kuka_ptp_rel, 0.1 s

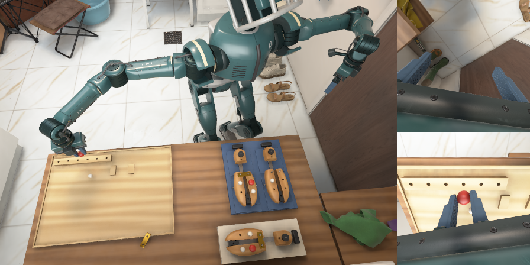R joints 91 110 -90 54 -91 90 131, 113 -787 861, 0 0 -100, 12 99 0, 23. L joints 109 79 -85 127 -72 107 -107, 317 322 981, -1 0 -100, -39 92 0, 110. Torso joints 296. Base. Camera 653 -509 1756, -41 21 -89, 43 90 2

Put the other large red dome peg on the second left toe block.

R: PTP_REL {A1 -0.58, A2 1.29, A3 1.51, A4 4.92, A5 0.10, A6 1.19, A7 0.86}
R: GRIP(0.0)
L: PTP_REL {A1 0.03, A2 -0.13, A3 0.02, A4 0.01, A5 0.04, A6 0.04, A7 0.15}
